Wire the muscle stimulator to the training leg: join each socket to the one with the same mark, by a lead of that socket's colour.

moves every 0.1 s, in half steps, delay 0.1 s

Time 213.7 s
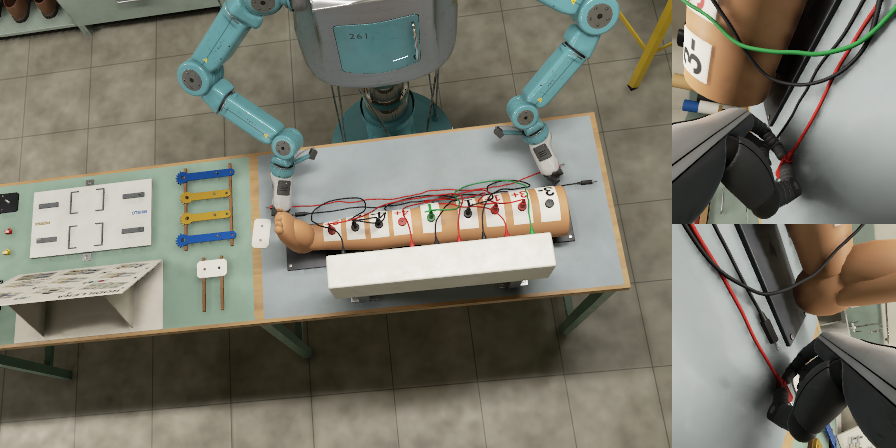C570 R398949415455589497507500400001t518535606i518558607m507544564e362879482 L587949434544589512474500597001t518465606i519443608m507456564e601861493

R496486580t500502499i500498499m500501500 L495484564m500499500
R496492594i500497499m500500501 L493492576m500500501
R495492600t500503499 L492492581m500500502
R498486594502498500500t500504498i501496498 L489486575498498502500
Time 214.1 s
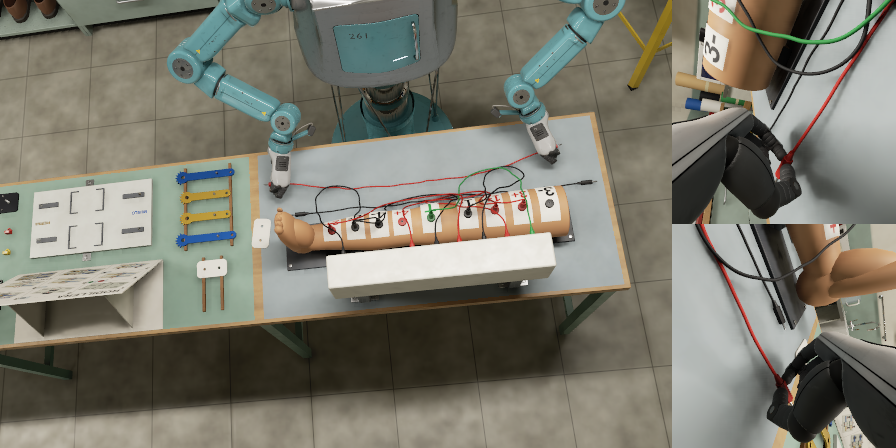C570 R397947432455589496507500400001t518535606i518558608m507545564e357876488 L585947446544589512475500597001t518465606i518443608m507456564e604858498

R512472559502486500500t500505498i501495498m500500499 L470472548492494510500e509480517
R526460518502476500500i501495497 L448460515483488517500
R530458487502470500500 L433458488478484522500
R530460474502468498500t500503499i500497499 L430462474476484525500
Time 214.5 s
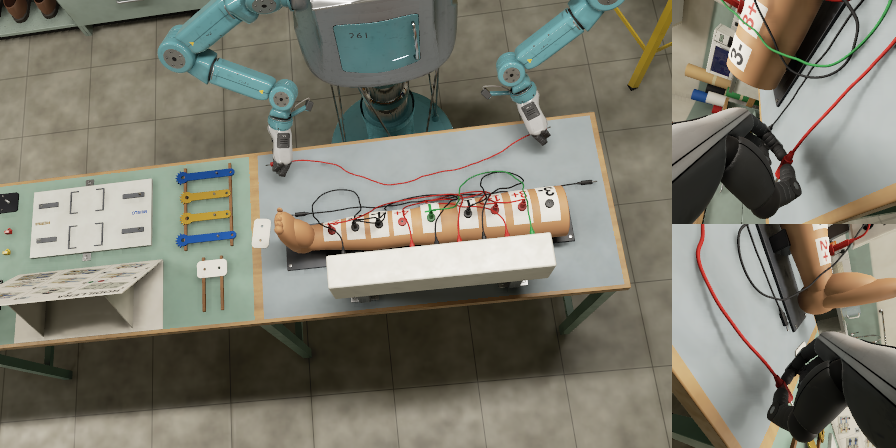C570 R400940441456589492519500402001t517535606i518557608m507545563e353871493 L577940454536593506469506595001t518465606i518443608m507456565e606854503

R531462468502466498500t500502499i500498499m500500501 L429466466476484525500
R531466466502466498500m500500502 L429466464476482525500
R530466464502466498500 L429466464474482525500m500500501
R530464464502466500500 L429468464474484525500
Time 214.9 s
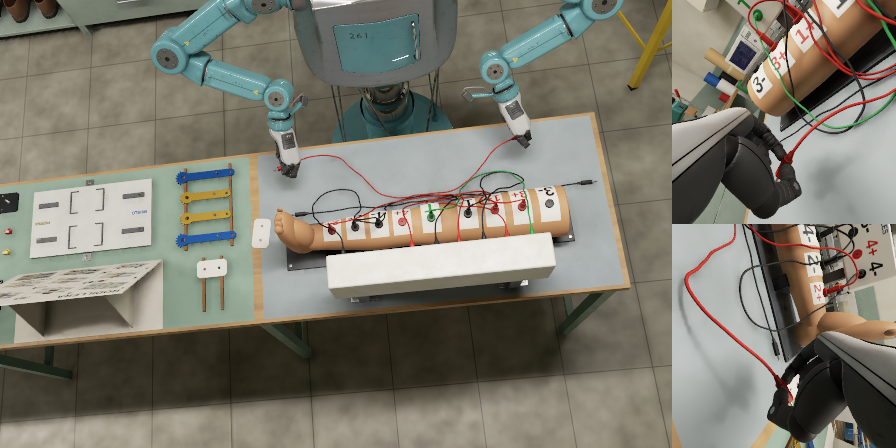C570 R407932434460590482543501410001t517535606i518558608m507545564e350866490 L561933446518598491455516588001t518465606i518443608m507456565e603859500

R531462466502468500500 L427466464476484525500e472540470
R529462466502468498500 L427466464476484525500e468542467
R529462466502466498500 L427464464474484525500e464544470
R529462466502466498500i501497498m500499501 L429464466474484527500i501503498m500500499
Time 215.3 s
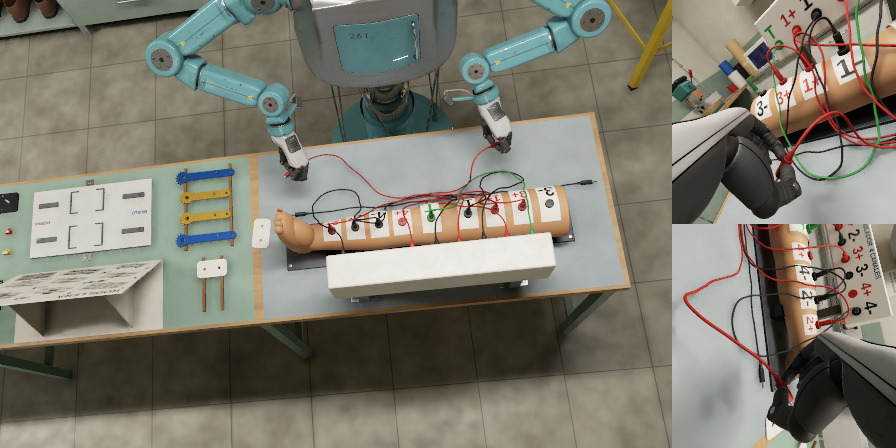C570 R414924427466591474563502423001t517535606i518558608m507545565e349862485 L545925438503597474441522578001t518465606i518443608m507456566e597868494

R529460468502466498500 L429462466474484527500t500496499i501504498
R531458470502466498500 L429460466476484525500t500495498i501505497m500499498
R532454472502468498500 L431460466476484525500m500499498
R530452472502468498500 L433460465476484527500e446538469
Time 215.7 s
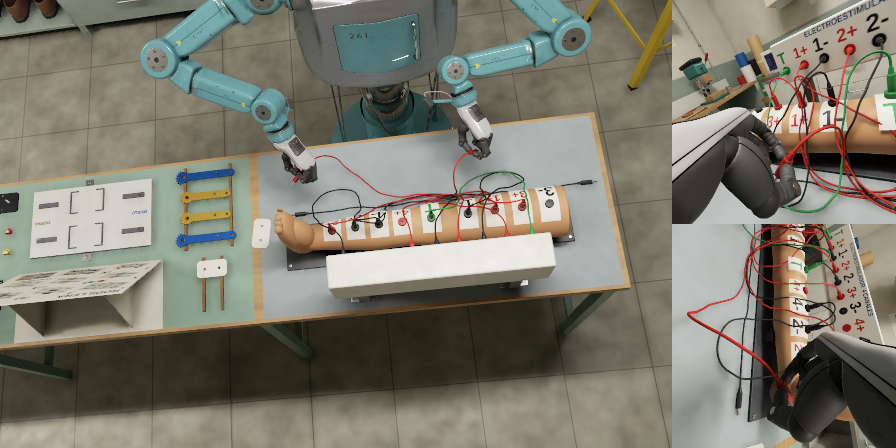C570 R422914419476591467582502443001t517535606i519557607m507544566e349856478 L527915429487588454427523564001t518465606i519443608m507455564e585880487

R530450474500466498500 L435458467474484527500m500500499e443534467
R532448476500466498500t500503499 L437458466474486525500m500500499e439534474
R533446478502466500500t500504499i500496498 L437462466474486525500t500498499i500503498e432542492
R533444480502466500500t500503499i500497499 L437464466474486527500m500501501e424548507
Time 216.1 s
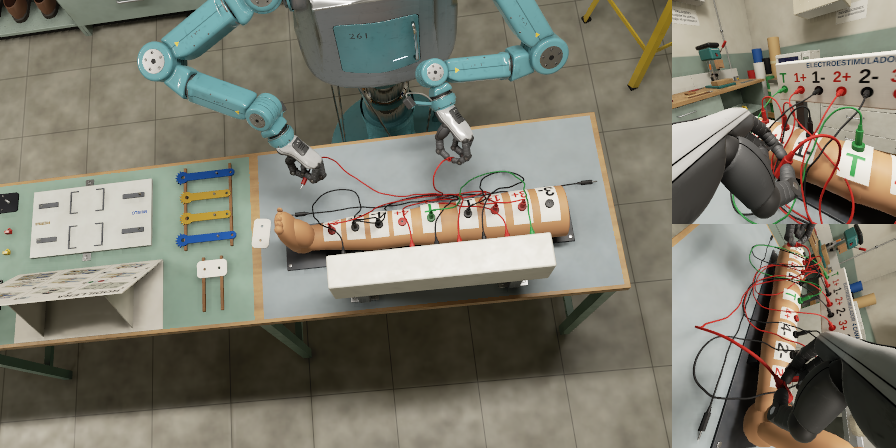C570 R428905414484592463593501463001t517535606i519557607m507544566e349853474 L515907422479576439417519553001t518465606i519443608m507455563e575886482

R533444480500466498500 L439470468474484527500m500501502e418550519
R533444478500468498500t501504498i501496498m500501499 L440476470476484527500e413546526
R534444474502468500500t501503499i501497498 L440484472476484525500t501497498i501503498e412540532
R534444472502468500500i501496498 L443492474474484525500t501497499e419528525
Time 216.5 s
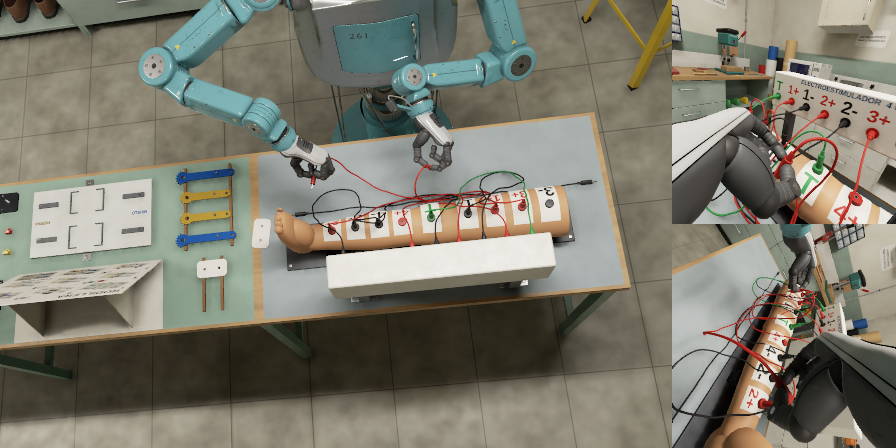C570 R435892410494592461599501486001t517535606i519557608m507544565e352850466 L502900414474559424409510540001t517466606i518443608m507456565e558896485

R532450472502470498500t501504499 L451504476474484525500t501496499e435518512
R526458477502476498500t500505498i500495497m500500499e522488464 L460512481476486523500t500497499e452510504
R516474487500486500500i501495497 L476512488484492515500i500503499
Rm500500498 Lt500498499
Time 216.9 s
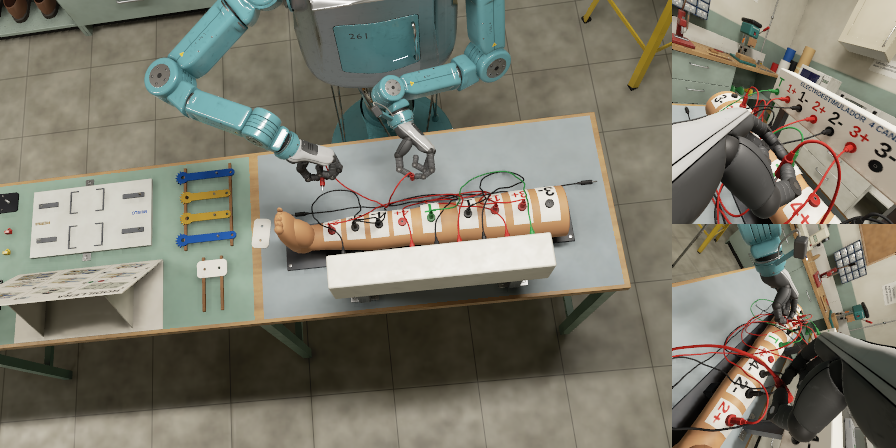C570 R442882404502592461600500506001t517535607i518557608m507545564e357848457 L492901409474541412404501528001t518465606i519443607m507456565e543900488

Rt500503499i500497499m500500499 Lm500500501
Ri500497498m500500501 L502500502500500500500
L500500500
Rm500499502
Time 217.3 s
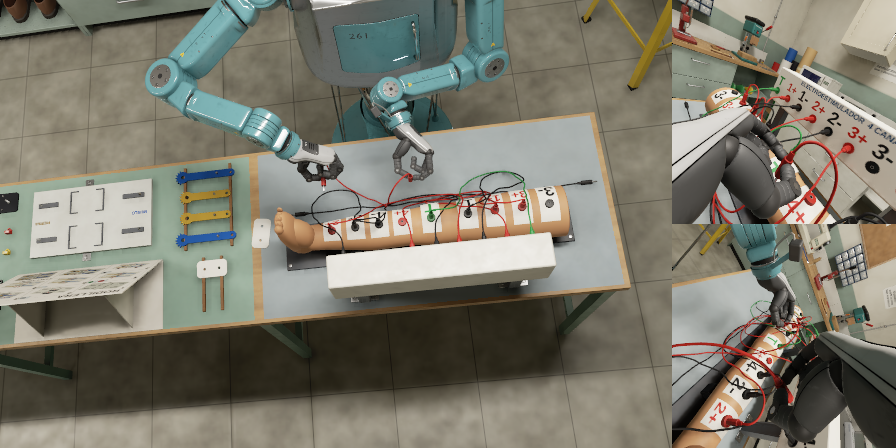C570 R442882404502592461600500507001t517535607i518557608m507545564e358848456 L492901409474539412404500528001t518466606i518443608m507456566e542900489

hold
hold
L499498496
L491494471
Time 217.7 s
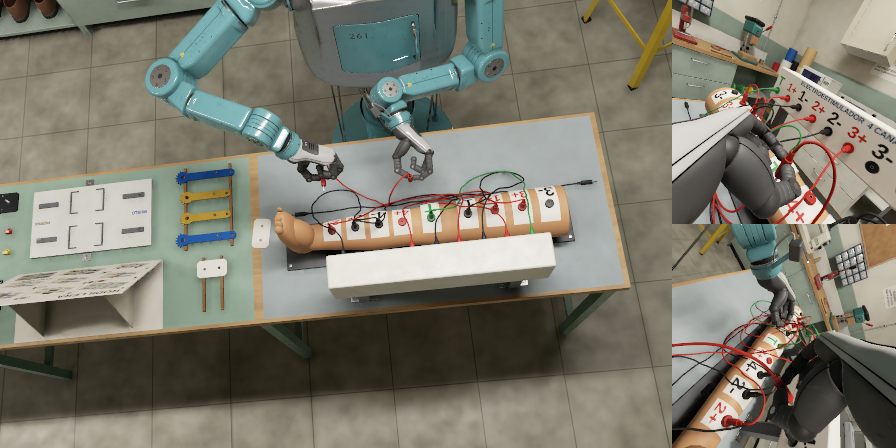C570 R442882404502592461600500507001t517535607i518557608m507544565e358848456 L491901409474539412404500528001t518466606i518443608m507456566e542900488

L482490444498500498500
L475488429496500499500e467484451
L475490425e467480449
L477512437498500498500t501497499i501504498e471482462
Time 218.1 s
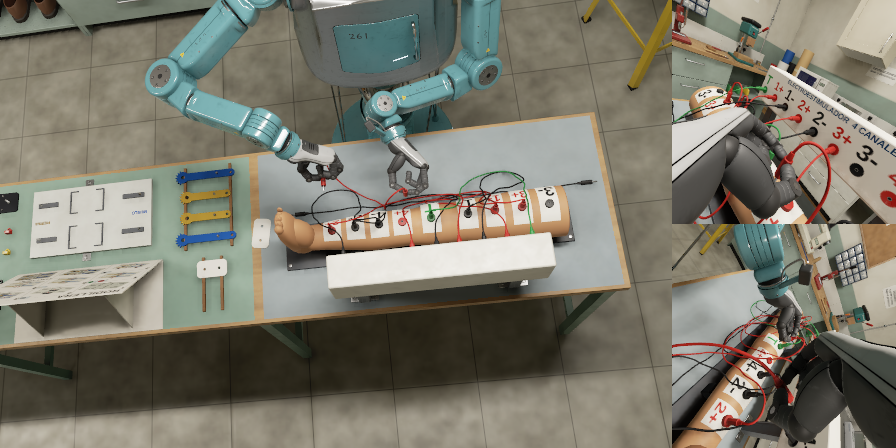C570 R442882404502592461600500507001t517535607i518557608m507544565e358848456 L487899395475537411404501528001t518466606i518443608m507456566e535897479

L484536454t500496498i501504497m500500499
L492546477t500495498i501505497m500499498
L499540492
L500524500m500499498
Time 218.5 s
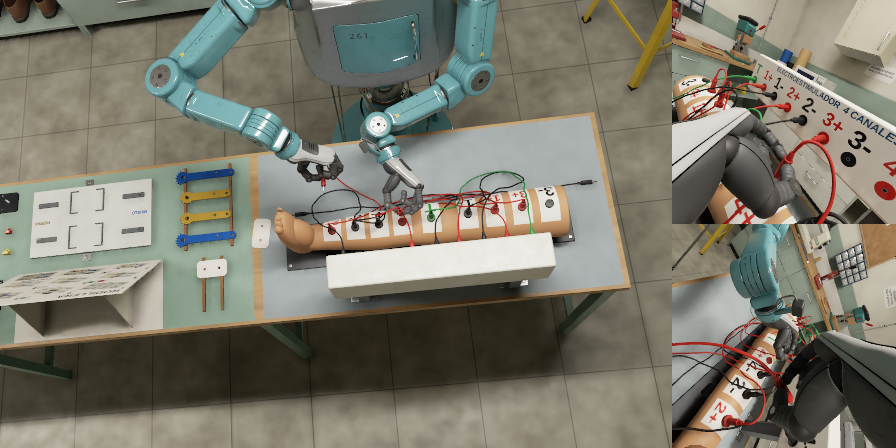C570 R442882404502592461600500507001t517535607i518557608m507544565e358848456 L485906388475537410404502527001t518466606i519443607m507455564e532896477

Lt500497499i500503498m500500499
Lt500498499m500501501
hold
Lm500501502
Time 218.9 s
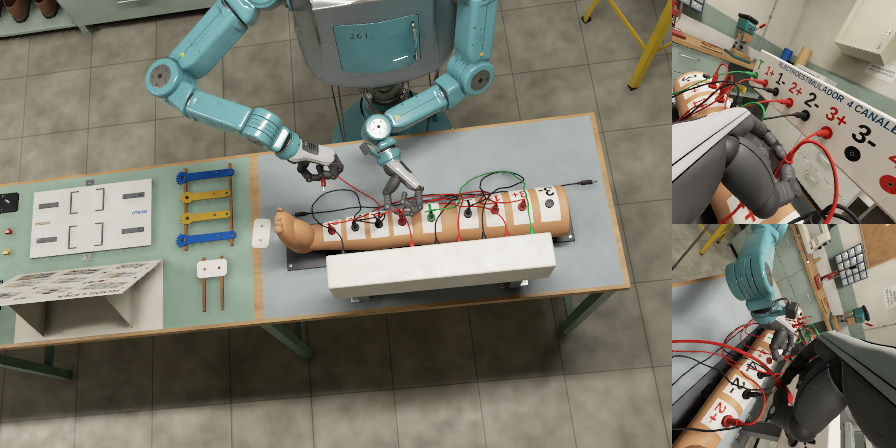C570 R442882404502592461600500507001t517535607i518557608m507544565e358848456 L485908388475537410404502528001t518466606i518443607m507455564e531896477

L500502500
L500508500
L500512498498502500500
L501514496
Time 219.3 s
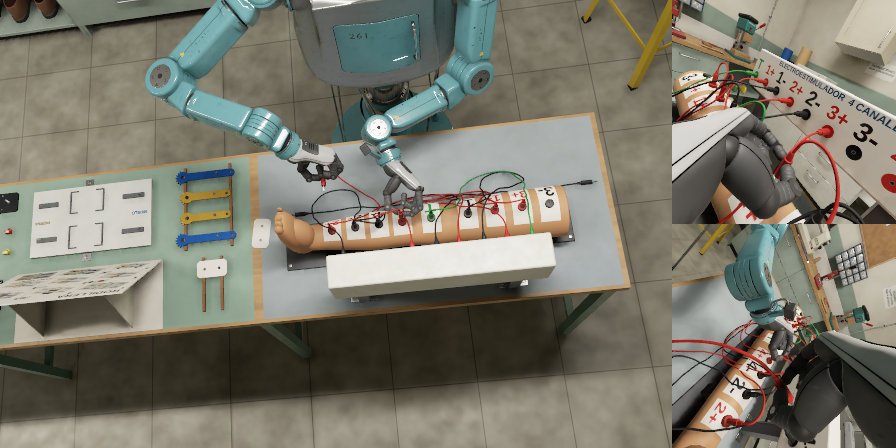C570 R442882404502592461600500507001t517535607i518557608m507544565e358848456 L485909388475537410404502528001t517466606i519443607m507456565e532896478

L503512495
L503512495
L501512496
L500510498
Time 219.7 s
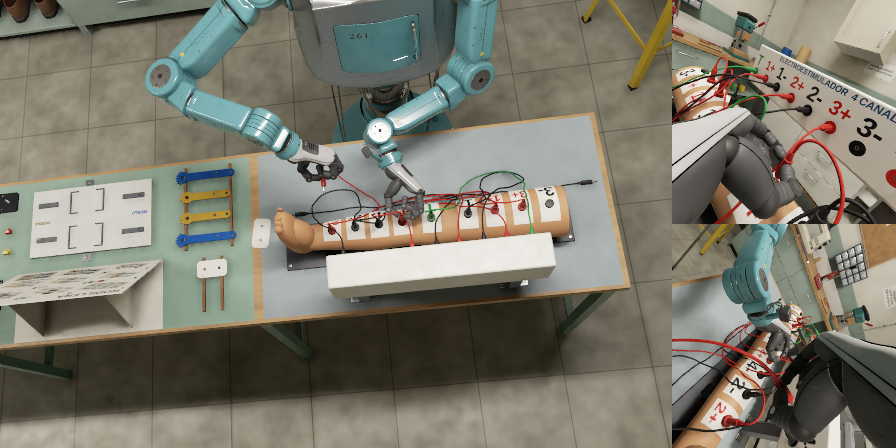C570 R442882404502592461600500507001t517535607i518557608m507544565e358848456 L485912387474536410404502528001t517466606i519443607m507456565e532896478

L498508502
L498506502
L500504500t500497499i500503499m500500501
Lt500496499m500499500
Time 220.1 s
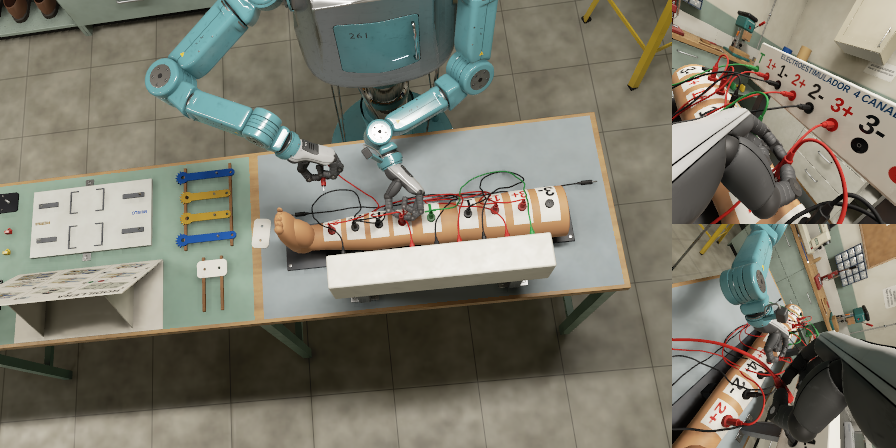C570 R442882404502592461600500507001t517535607i518557608m507544565e358848456 L485913388474536410404502528001t518466606i519443607m507456565e531896478

Lt500495498i501504498m500499499
Li501505498m500499498
Lt501492496i502508496m500500499
Lt502484491i503515491m500500501
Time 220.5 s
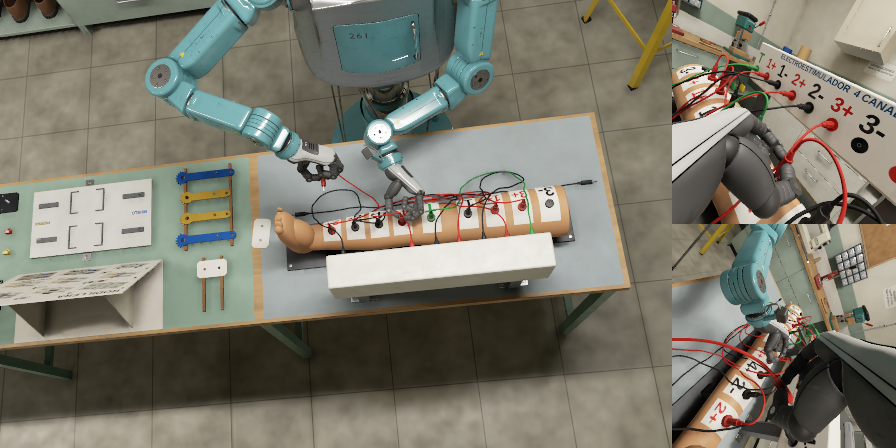C570 R442882404502592461600500507001t517535607i518557608m507544565e358848456 L485913387474536410404502528001t518465606i519443608m507455564e531896478

L498502500t503476484i505522484m500500501
L498502500t503475483i505523483m500500499
L498504500t503474482i505523482
L498506500
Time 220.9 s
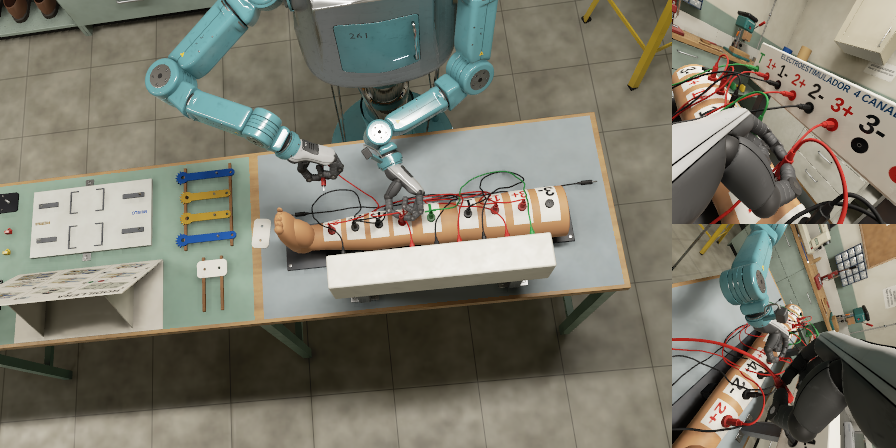C570 R442882404502592461600500507001t517535607i518557608m507544565e358848456 L485913387474536410404502528001t518465607i519443608m507455564e531896478

L498508500
L498512500i505524481
L496514501
L496518503
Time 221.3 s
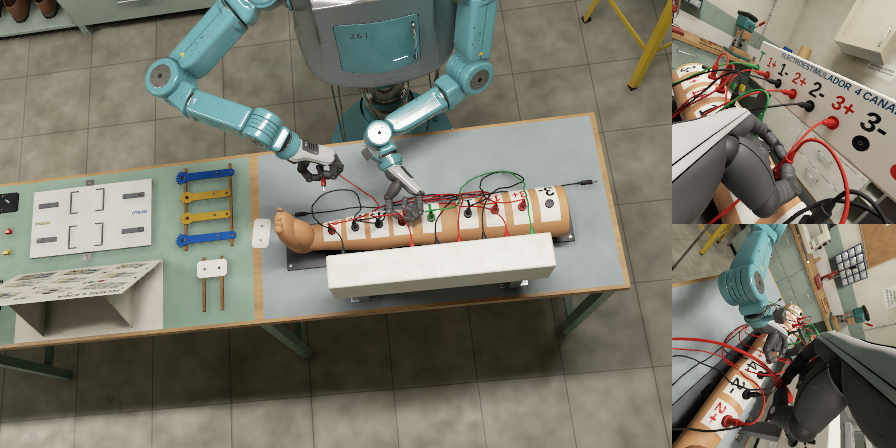C570 R442882404502592461600500507001t517535607i518557608m507544565e358848456 L485914387474536410404502528000t518465607i519443608m507455563e531896478

L496522503
L497524505
L497524505
L497522507
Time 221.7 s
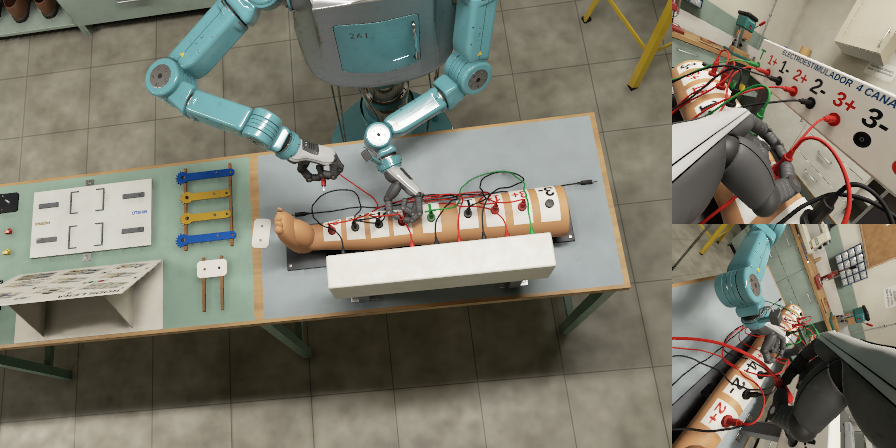C570 R442882404502592461600500507001t517535607i518557608m507544565e358848456 L484915387474535410404503528000t519463606i519443608m507455563e530896478

L499524506
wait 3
L499524506
L499524504
L497526505
hold
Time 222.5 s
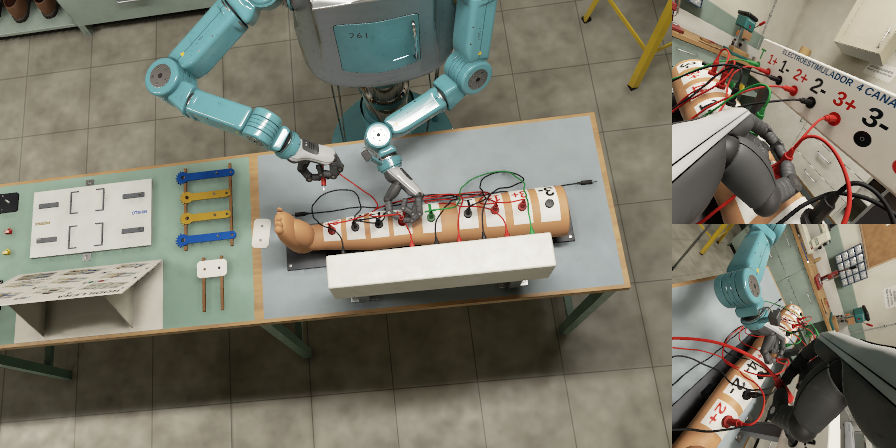C570 R442882404502592461600500507001t517535607i518557608m507544565e358848456 L484916387474535410404503528000t520462605i519442608m507455563e530896478

L495524507
hold
L497524509
hold
hold
L497524507
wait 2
L498514502t501479486i504523483e502498498
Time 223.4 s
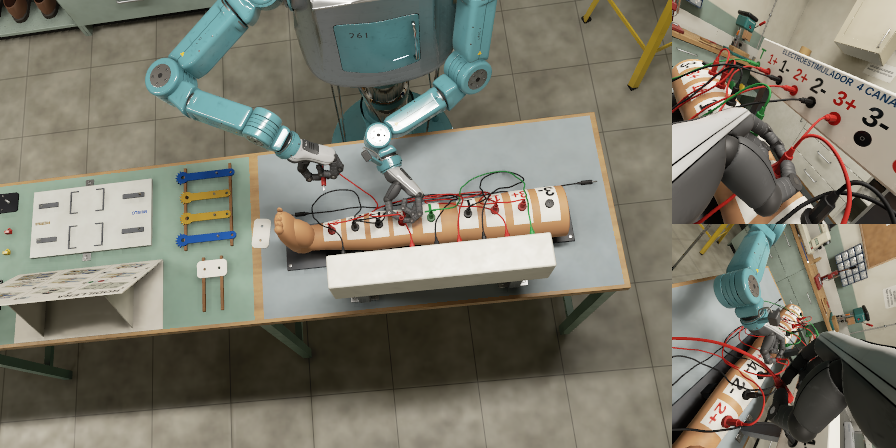C570 R442882404502592461600500507001t517535607i518557608m507544565e358848456 L484916387474535410404503528000t520462605i519442608m507455563e530897478

L500506500t499489494i502512491m500501504e503498495
L500504500t498503500i500497498m500501509e502500498
L500504500t498509503i499492499m499500508
Lt498511504i499492500m500500503
